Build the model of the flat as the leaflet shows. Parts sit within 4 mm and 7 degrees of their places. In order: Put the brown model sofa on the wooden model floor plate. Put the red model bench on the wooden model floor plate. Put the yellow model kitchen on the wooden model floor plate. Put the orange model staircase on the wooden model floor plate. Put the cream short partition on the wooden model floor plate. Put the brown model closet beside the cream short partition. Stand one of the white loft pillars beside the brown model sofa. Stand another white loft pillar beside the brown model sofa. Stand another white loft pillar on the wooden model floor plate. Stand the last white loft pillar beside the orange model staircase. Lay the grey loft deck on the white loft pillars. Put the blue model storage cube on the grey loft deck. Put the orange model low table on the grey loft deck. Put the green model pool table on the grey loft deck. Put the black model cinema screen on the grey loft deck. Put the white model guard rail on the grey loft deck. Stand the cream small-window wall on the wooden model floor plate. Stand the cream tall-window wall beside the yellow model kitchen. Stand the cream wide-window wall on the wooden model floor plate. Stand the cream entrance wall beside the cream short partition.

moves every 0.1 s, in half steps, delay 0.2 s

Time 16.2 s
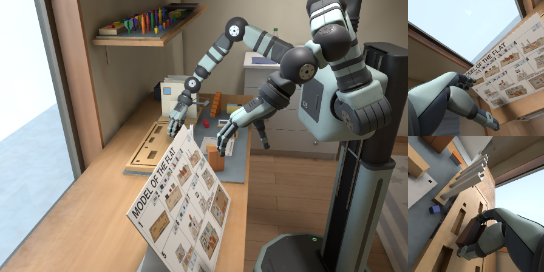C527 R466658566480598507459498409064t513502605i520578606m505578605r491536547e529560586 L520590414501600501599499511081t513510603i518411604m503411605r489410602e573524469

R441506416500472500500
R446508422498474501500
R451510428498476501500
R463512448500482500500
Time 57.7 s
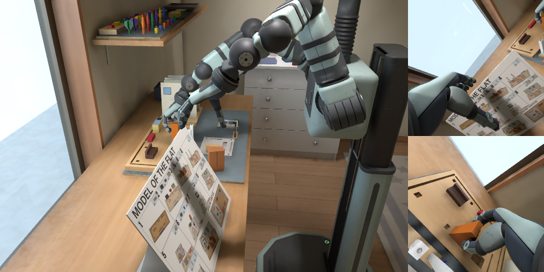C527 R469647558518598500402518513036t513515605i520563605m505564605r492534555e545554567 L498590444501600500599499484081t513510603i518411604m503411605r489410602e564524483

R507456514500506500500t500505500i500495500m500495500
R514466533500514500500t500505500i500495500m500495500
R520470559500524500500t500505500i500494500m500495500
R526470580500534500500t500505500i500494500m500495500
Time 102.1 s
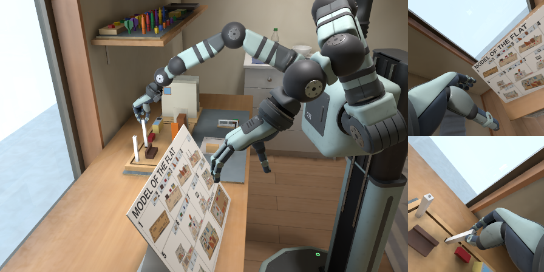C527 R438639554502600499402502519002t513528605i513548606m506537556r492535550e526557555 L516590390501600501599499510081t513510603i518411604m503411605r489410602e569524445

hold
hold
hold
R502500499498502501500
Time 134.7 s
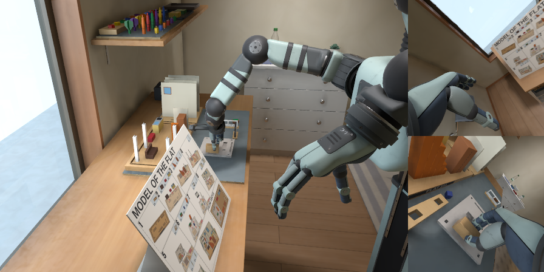C527 R509665549500600500517500599014t513526604i520553605m505553605r492534551e541563524 L537576350501600501599499511081t513510603i518411604m503411605r489410602e590510405

R502486499
R502478499r500501498
R503474500
R503480500
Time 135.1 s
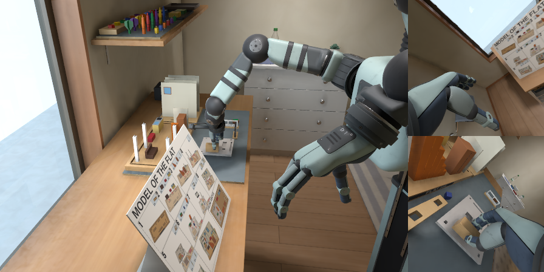C527 R508663548500600500517500599014t513527604i520553605m506554605r492534549e542561525 L536576350501600501599499511081t513510603i518411604m503411605r489410602e590510405

Rt503524490r500501499
hold
hold
R500472497500490500500
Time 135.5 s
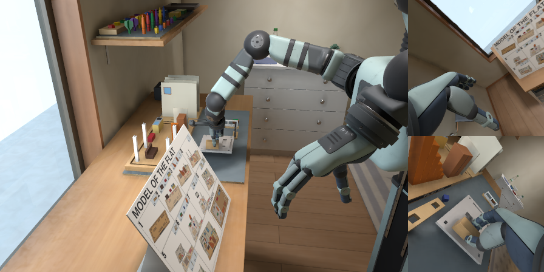C527 R508660549500600500517500599014t513527604i520553605m506554605r492536548e543559525 L537576350501600501599499511081t513510603i518411604m503411605r489410602e590510405

R497444497500476500500
R490420498501460502500
R486410499503448500500
R478404496503440500500
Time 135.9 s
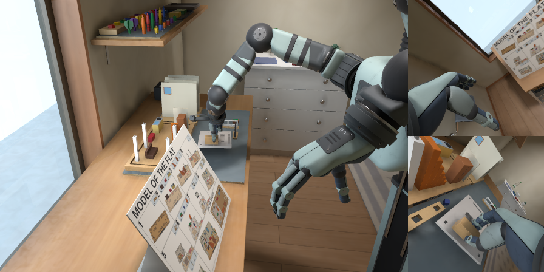C527 R507651548500600500499500600014t513527604i520553605m506554605r492536547e546550527 L536576350501600501599499511081t513510603i518411604m503411605r489410602e590510405

R469406495500436500500
R454416492501434502500
R441430490501434502500
R426452482501434502500
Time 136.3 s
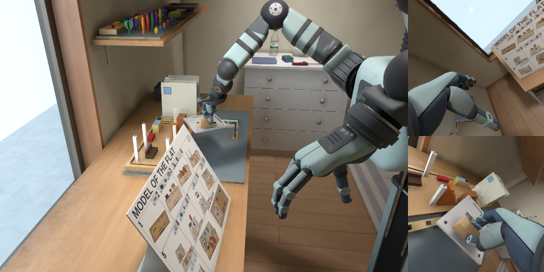C527 R499631547499600501454499589014t513527604i520553605m506554605r492536547e558534532 L537576350501600501599499511081t513510603i518411604m503411605r489410602e590510405

R414472474501434502500
R409488468503434503500
R410498467501434504500
R423506469500440503500
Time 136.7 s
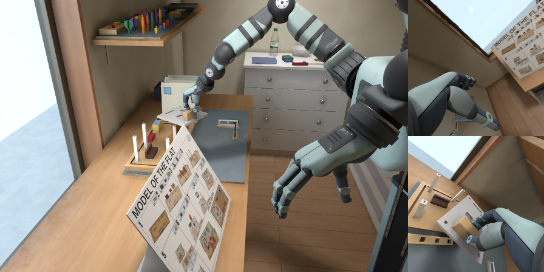C527 R481624542498600501417498556014t513527604i520553605m506554605r492536547e559534534 L536576350501600501599499511081t513510603i518411604m503411605r489410602e589510405

R437510473500448503500
R455514478500464503500
R471518485500476503500
R488512492500488500500
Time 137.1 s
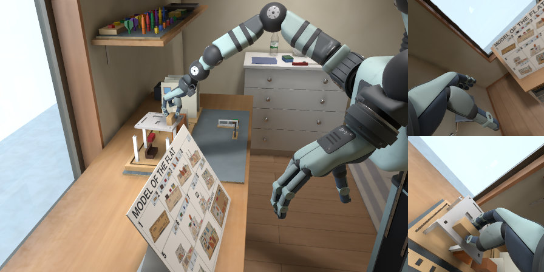C527 R466627537496600500402496522014t513527604i520553605m506554605r492536547e554541534 L536576350501600501599499511081t513510603i518411604m503411605r489410602e590510405

R499502496500496500500
hold
hold
hold
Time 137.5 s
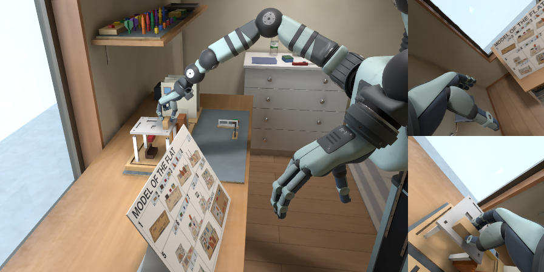C527 R464629536496600500401497516014t513527604i520553605m506554605r492536547e552544534 L536576350501600501599499511081t513510603i518411604m503411605r489410602e590510405

hold
R501504502
R501510502500502503500
R501508502
hold
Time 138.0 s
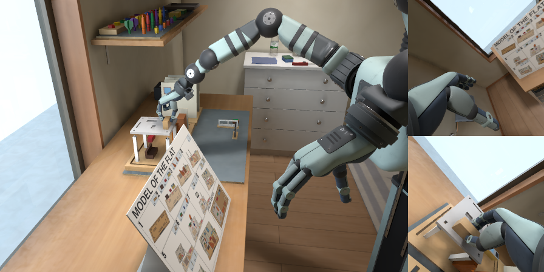C527 R464629536496600500401496516014t513527604i520553605m506554605r492536547e552544534 L536576350501600501599499511081t513510603i518411604m503411605r489410602e590510405

hold
hold
hold
R504500499
R503502497t504524490m499487494r500501499
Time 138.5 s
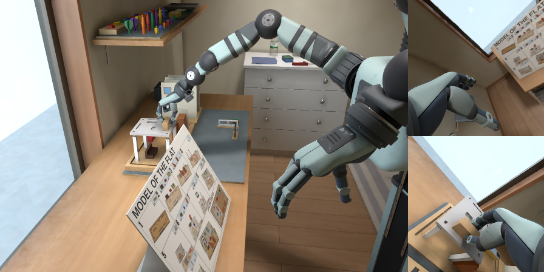C527 R464630536495600500402495517014t513527604i520553605m506554605r492536547e552545534 L537576350501600501599499511081t513510603i518411604m503411605r489410602e590510405

R503506497
R503506497
R503508500
R503508500
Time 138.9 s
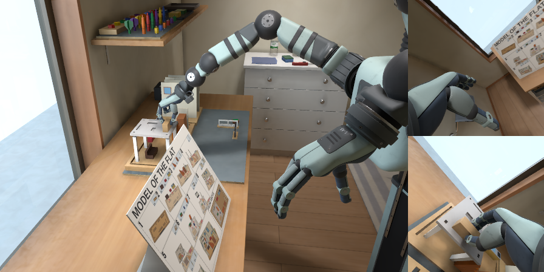C527 R464632536495600500402495517014t513526604i520553605m505553605r492537547e552546534 L536576350501600501599499511081t513510603i518411604m503411605r489410602e590510405

hold
R504502499
hold
hold
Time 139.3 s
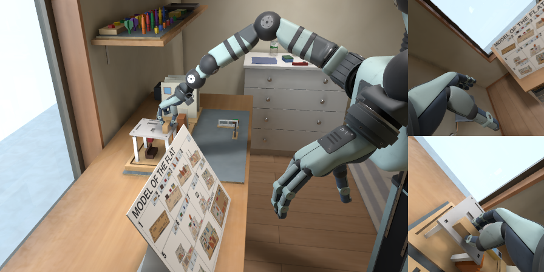C527 R464633536495600500402495517014t514526604i520553605m505553605r492537547e551546534 L537576350501600501599499511081t513510603i518411604m503411605r489410602e590510405

R502488499
R502478499
R502480499
hold
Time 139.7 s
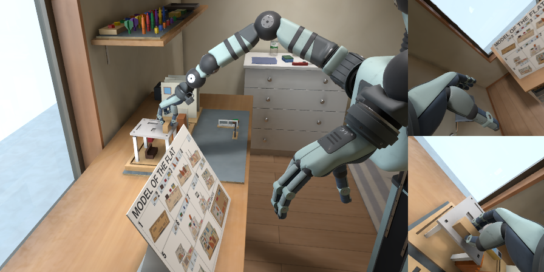C527 R464631536495600499402495517014t514526604i520553605m505553605r492537547e552545534 L536576350501600501599499511081t513510603i518411604m503411605r489410602e590510405

hold
hold
hold
R502498499500496500500
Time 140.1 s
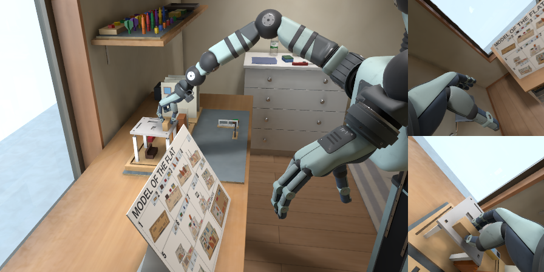C527 R464631536495600500402496517014t514526604i520553605m505553605r492537547e552545534 L537576350501600501599499511081t513510603i518411604m503411605r489410602e590510405

R502498499499494498500
R503498500499494498500
R503498500499496498500
R503498500500498500500
hold
